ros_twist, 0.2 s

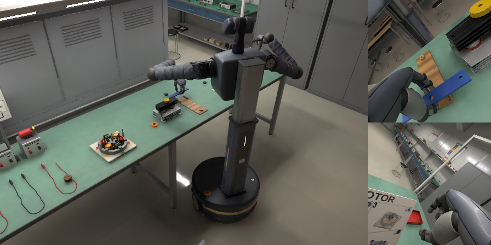R 498 -450 1102, 40 -21 -89, 88 -17 44, 22, tips 15 21 124, 15 73 126, 6 43 74, -10 41 66, -21 39 59. L 430 236 855, 1 0 -100, 90 44 1, 22, tips 15 -27 124, 24 -65 125, 6 -65 125, -10 -41 57, -22 -40 53. Base. Camera -1414 881 1997, 76 -28 -59, -34 -94 1

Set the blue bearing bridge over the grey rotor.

right_twist: {linear: {x: 0.000, y: 0.000, z: 0.000}, angular: {x: 0.00, y: 0.00, z: 0.00}}
right_gripper: {position: 0.022}
right_thumb: {thumb_x: 0.000, thumb_y: 0.000, thumb_z: 0.000}
right_index: {index_x: 0.000, index_y: 0.000, index_z: 0.000}
right_middle: {middle_x: 0.000, middle_y: 0.000, middle_z: 0.000}
right_ring: {ring_x: 0.000, ring_y: 0.000, ring_z: 0.000}
right_little: {little_x: 0.000, little_y: 0.000, little_z: 0.000}
left_twist: {linear: {x: 0.057, y: 0.185, z: 0.139}, angular: {x: 0.00, y: -0.26, z: 1.08}}
left_gripper: {position: 0.008}
left_thumb: {thumb_x: 0.000, thumb_y: 0.000, thumb_z: 0.000}
left_index: {index_x: 0.000, index_y: 0.000, index_z: 0.000}
left_middle: {middle_x: 0.000, middle_y: 0.000, middle_z: 0.000}
left_ring: {ring_x: 0.000, ring_y: 0.000, ring_z: 0.000}
left_little: {little_x: -0.002, little_y: -0.004, little_z: -0.009}
cmd_vel: {linear: {x: 0.000, y: 0.000}, angular: {z: 0.00}}
